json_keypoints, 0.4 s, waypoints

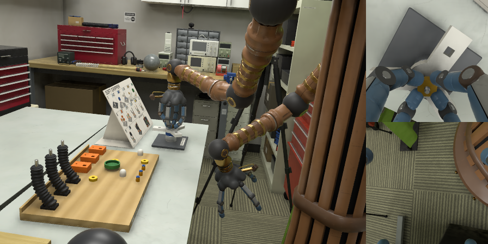R 361 17 620, 5 -52 -85, -13 84 -52, 195, tips 0 -110 179, 109 0 179, 0 109 179, -109 0 179. L 764 145 838, 0 0 -100, 75 66 0, 22, tips 0 20 178, 20 0 177, 0 -21 178, -22 0 178. Base. Camera -601 907 1311, 82 -50 -28, -50 -86 7
{"right": {"points": [355.1, 78.8, 722.6, 375.0, -74.3, 675.9, 346.3, 107.6, 564.2], "thumb": [0.0, -109.6, 178.9], "index": [109.4, 0.0, 179.0], "middle": [0.0, 109.4, 179.0], "ring": [-109.4, 0.0, 179.0]}, "left": {"points": [763.3, 145.1, 958.0, 779.3, 158.7, 838.0, 748.0, 131.3, 838.0], "thumb": [0.0, 19.8, 178.1], "index": [19.5, -0.4, 177.0], "middle": [-0.1, -21.4, 178.2], "ring": [-21.8, -0.4, 177.8]}, "base": [0.0, 0.0, 0.000]}

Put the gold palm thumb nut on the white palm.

{"right": {"points": [355.7, 79.1, 723.0, 374.3, -74.0, 676.1, 346.9, 108.3, 564.7]}, "left": {"points": [764.6, 145.3, 957.1, 779.2, 161.0, 837.1, 750.0, 129.2, 837.1], "thumb": [0.0, 20.8, 178.1], "index": [20.8, -0.3, 177.2], "middle": [0.1, -22.7, 178.3], "ring": [-23.0, -0.5, 177.9]}, "base": [0.2, 0.4, 0.000]}
